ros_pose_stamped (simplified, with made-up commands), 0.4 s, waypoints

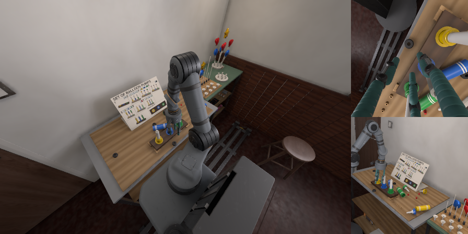R 321 -197 124, -10 4 -99, 34 94 1, 50. Base. Camera -6 115 847, 45 -44 -78, -70 -71 0
pose: {position: {x: 0.3206, y: -0.1975, z: 0.1237}, orientation: {x: -0.171, y: -0.984, z: -0.012, w: 0.053}}
gripper: {position: 0.0505}
base: {forward: 0.0000, left: 0.0000, turn_left: 0.000}

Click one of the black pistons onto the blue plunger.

pose: {position: {x: 0.2945, y: -0.1673, z: 0.0724}, orientation: {x: -0.257, y: -0.966, z: 0.002, w: 0.002}}
base: {forward: 0.0000, left: 0.0001, turn_left: 0.000}
